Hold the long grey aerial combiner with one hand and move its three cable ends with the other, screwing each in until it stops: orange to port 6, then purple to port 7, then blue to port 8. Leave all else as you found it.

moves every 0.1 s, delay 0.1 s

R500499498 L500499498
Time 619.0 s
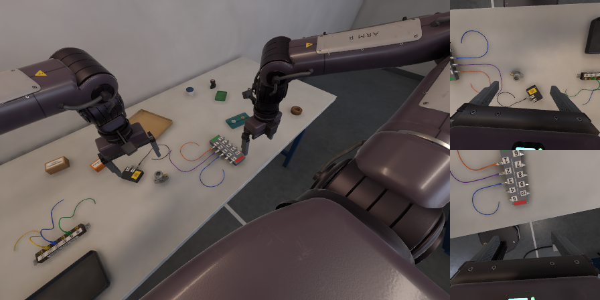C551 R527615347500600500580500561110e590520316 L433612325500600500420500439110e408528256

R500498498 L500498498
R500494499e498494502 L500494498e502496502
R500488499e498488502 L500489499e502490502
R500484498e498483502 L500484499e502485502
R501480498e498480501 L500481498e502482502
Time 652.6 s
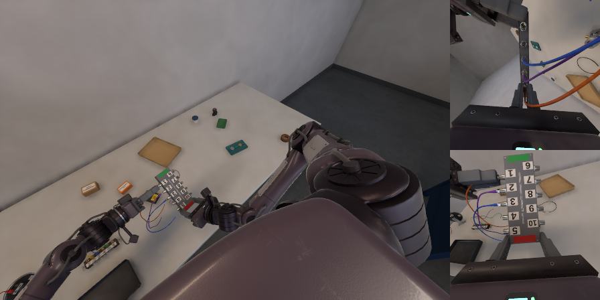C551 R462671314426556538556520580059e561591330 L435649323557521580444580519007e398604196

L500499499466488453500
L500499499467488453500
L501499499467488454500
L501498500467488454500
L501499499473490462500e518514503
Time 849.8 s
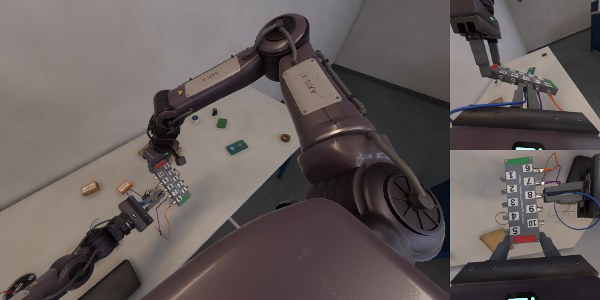C551 R437637340463593502444480420059e528535340 L442647318556521580566547441007e386586202

hold
hold
hold
hold
hold
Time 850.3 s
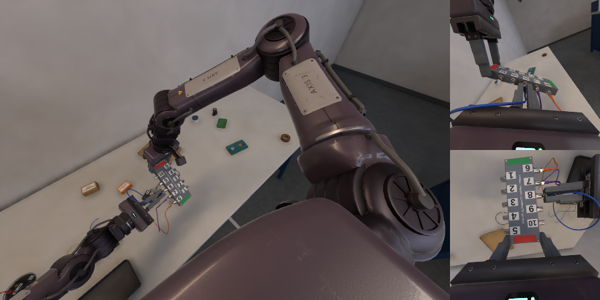C551 R437637340464593502444480420059e528535340 L442647318556521580566547441007e386587202

hold
hold
hold
hold
hold
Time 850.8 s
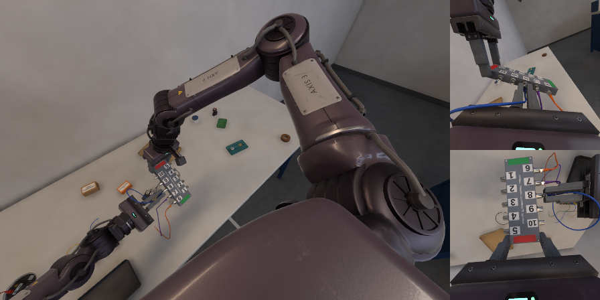C551 R437637340464593502444480420059e528535340 L442647318556521580566547441007e386587202

hold
hold
hold
hold
hold
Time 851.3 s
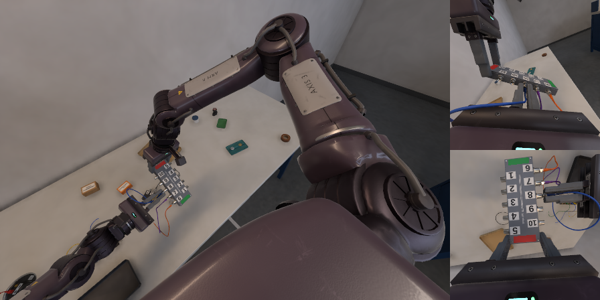C551 R437637340464593502444480420059e528535340 L442647318556521580566547441007e386587202

hold
hold
L502499499500500500510
L502499499500500500507
hold
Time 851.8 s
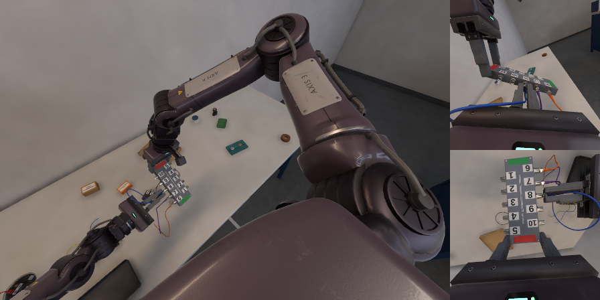C551 R437637340464593502444480420059e528535340 L442647318556521580566547442007e386587202

hold
L500499500496498494500
L500499500484494477500
L501500499472490461500
L501500498467488454500
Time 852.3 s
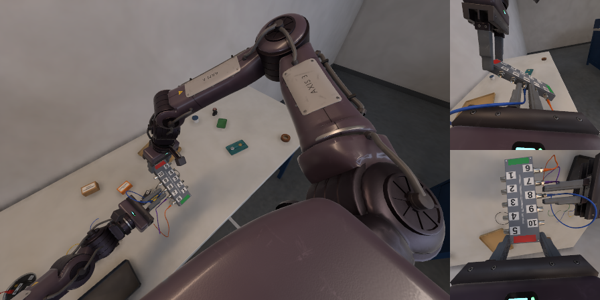C551 R437637340463593502444479420059e528535340 L442647318556521580578520440014e386588202

L501499498467487453500e505508495
L501499499467487453500
L501499500467488453500
L501499499467488453500
L501499499466488453500
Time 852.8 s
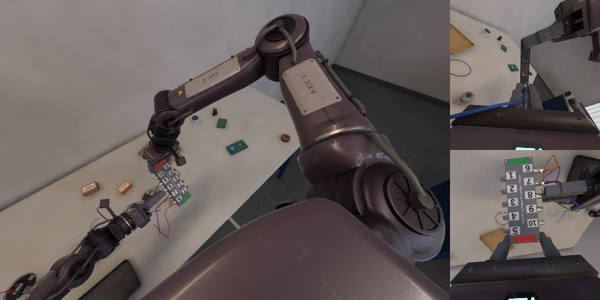C551 R437637340463593502444480420059e528535340 L442648318556521580559423478014e389593197

L501500499466488453500
L501499499467487453500
L501499499467487453500
L501499499467488453500
L501499500467488453500
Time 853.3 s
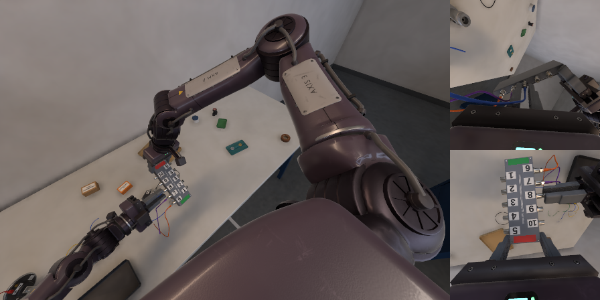C551 R437637340463593502444480420059e528535340 L442648318556521580473413541014e394599193

L501499500467488453500e508509499
L501499499467488453500
L501499499467488453500
L501500499467488453500
L501500499467488453500
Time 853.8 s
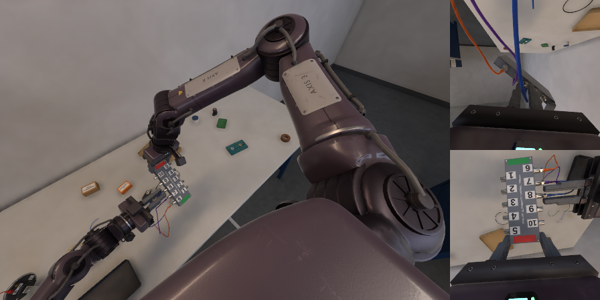C551 R437637340463593502444480420059e528535340 L442648318556521580418502557014e399604190

L501499499467488453500
L501499499467488454500
L501499499467488453500e511510502
L501499499467488453500
L501499499467488453500
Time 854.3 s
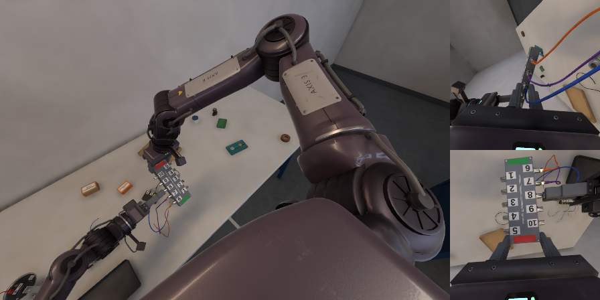C551 R437637340463593502444480420059e528535340 L442648318556521580455589508014e406610189

L501499500467488453500
L501499500467488453500
L501499499467488453500
L501500499467488453500
L501499499471489459500e513508505
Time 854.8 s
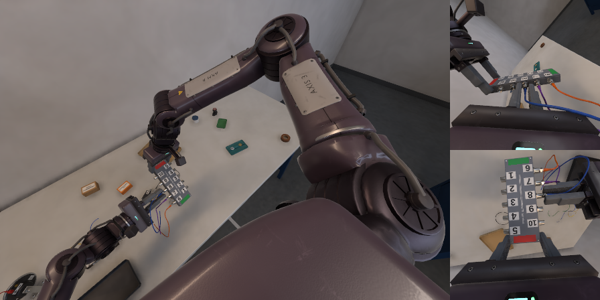C551 R437637340463593502444479420059e528535340 L442648318556521580543575450014e416617189

L501499499484494477500
L501499499495498493500
hold
hold
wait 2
L501499499500500500486
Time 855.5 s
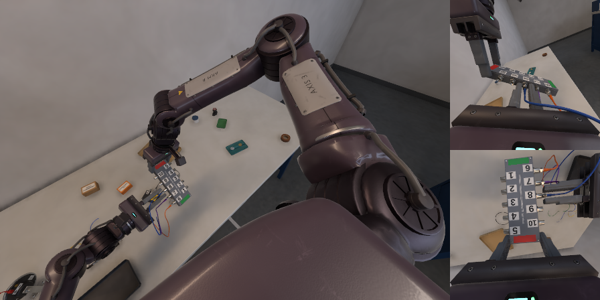C551 R437637340463593502444479420059e528535340 L442648318556521580566547442014e420619189

hold
hold
hold
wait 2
L501499499505502506500
L501499499517506524500
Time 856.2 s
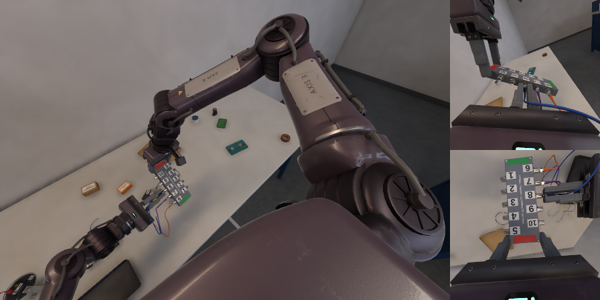C551 R437637340463593502444479420059e528535340 L442647318556521580566547442007e420619189

L500499499528510540500
L500499499533512546500
L500499499533513547500
L501499499533512547500
L501499499534512548500
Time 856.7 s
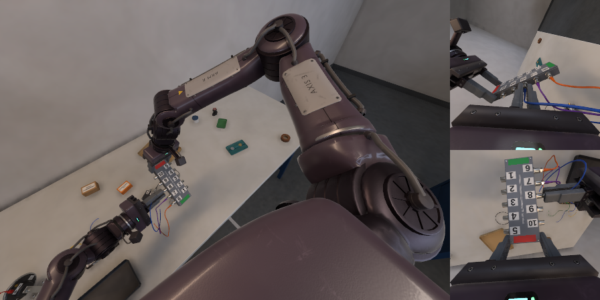C551 R437637340463593502444480420059e528535340 L442648318556521580505596472007e412615189

L501499499534512548500e481487504
L501498499533512547500
L501498499533512547500
L501498500533512547500
L501498500533512547500
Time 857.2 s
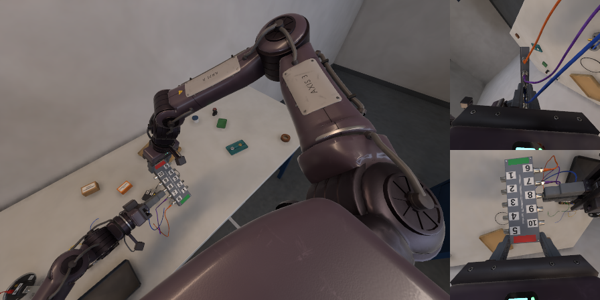C551 R437637340463593501444479420059e528535340 L442648318556521580427559535007e403608189

L501498499534512547500
L501498499534512547500
L502499499533512547500
L501499499533512547500e488488509
L501499499533513547500
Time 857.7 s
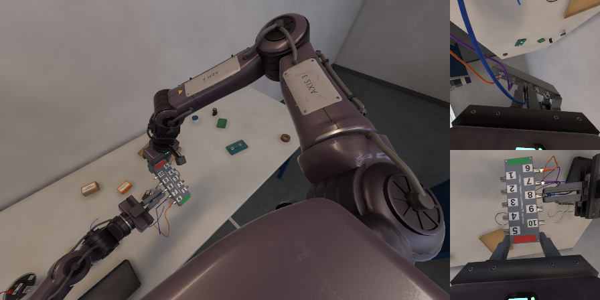C551 R437637340464593501444479420059e528535340 L442648318556521580432455559007e397602191

L501499499533513547500
L502499499534512547500
L502499499534512547500
L502499499533513547500
L502499499533513547500
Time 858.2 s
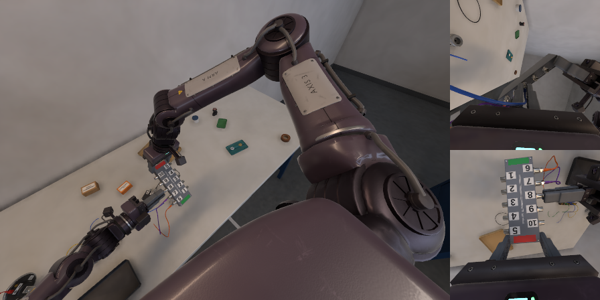C551 R437637339464593501444479420059e528535340 L442648318556521581514402516007e392596195

L501499499534512547500
L501500498533512547500
L501500498533512547500e493489512
L502500499533513547500
L502500499533513547500
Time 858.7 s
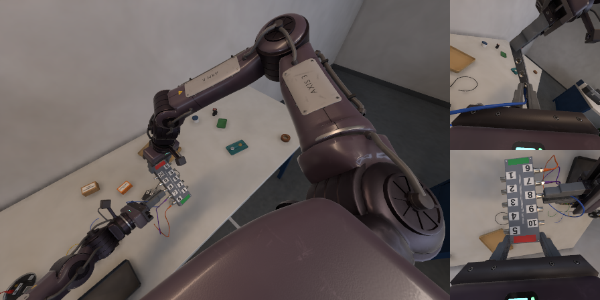C551 R437637339464593502444480420059e528535340 L442647318555521581580460455007e388591199

L501499499533512547500
L501499499529511542500
L501499498516506524500
L501500499505502507500
L501500499
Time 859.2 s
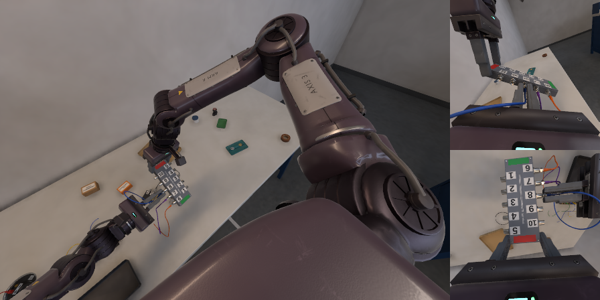C551 R437637340463593502444479420059e528535340 L442647318556521580566547442007e386587203

hold
hold
hold
hold
L501499499500500500510
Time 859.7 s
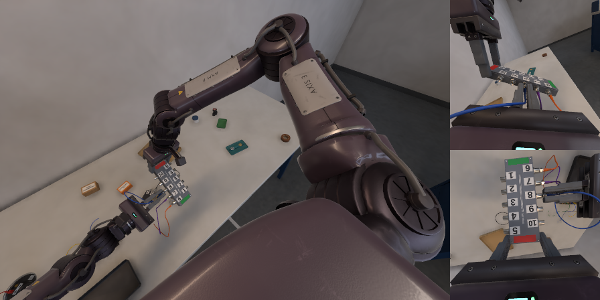C551 R437637340463593502444480420059e528535340 L442648318556521580566547442007e386587203

L501499499500500500507
hold
hold
hold
L501499499
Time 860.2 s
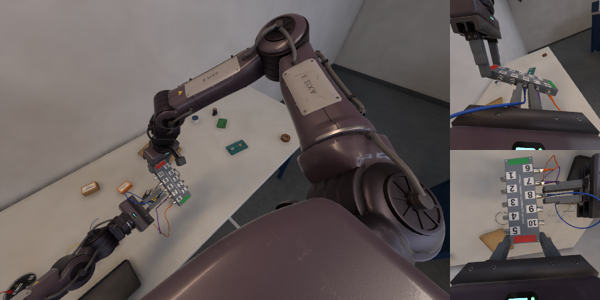C551 R437637340463593502444480420059e528535340 L442648318556521580566547442014e386587203

L501499499496499495500
L501499499483494477500
L501499499472489460500
L501499499468488454500
L501499499467488453500
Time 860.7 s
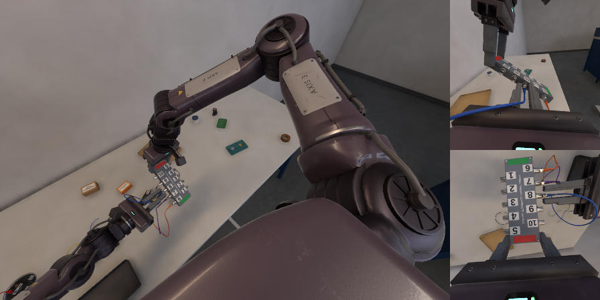C551 R437637340463593502444480420059e528535340 L442647318556521580581509442014e387589201

L500500499467488453500
L501500499467488453500e505508496
L501499499466487453500
L501499500466487453500
L501500499467488453500
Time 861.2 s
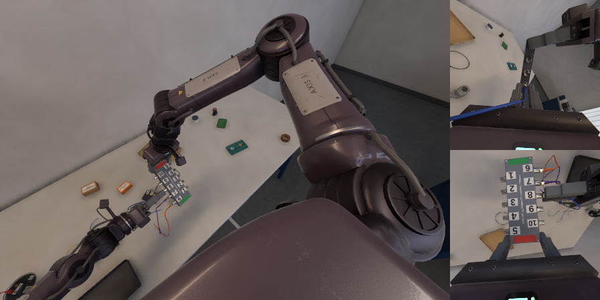C551 R437637340463593502444480420059e528535340 L442647318556521580552416485014e390594197

L501499499467488453500
L501499499467488453500
L501499499467488453500
L501499499467488453500
L501499500467488454500
